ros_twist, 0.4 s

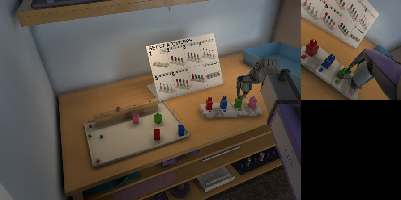R 526 -510 896, 0 0 -100, 80 -61 1, 8, tips 15 28 122, 15 66 123, 6 37 87, -9 32 79, -18 32 70. Base. Camera 170 331 1466, 63 -52 -57, -66 -75 -5

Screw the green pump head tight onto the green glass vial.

twist: {linear: {x: 0.000, y: -0.001, z: 0.039}, angular: {x: 0.01, y: 0.00, z: 0.55}}
gripper: {position: 0.008}
thumb: {thumb_x: 0.000, thumb_y: 0.000, thumb_z: 0.000}
index: {index_x: 0.000, index_y: -0.003, index_z: 0.000}
middle: {middle_x: 0.000, middle_y: 0.000, middle_z: 0.000}
ring: {ring_x: 0.000, ring_y: 0.000, ring_z: 0.000}
little: {little_x: 0.000, little_y: 0.000, little_z: 0.000}
cmd_vel: {linear: {x: 0.000, y: 0.000}, angular: {z: 0.000}}
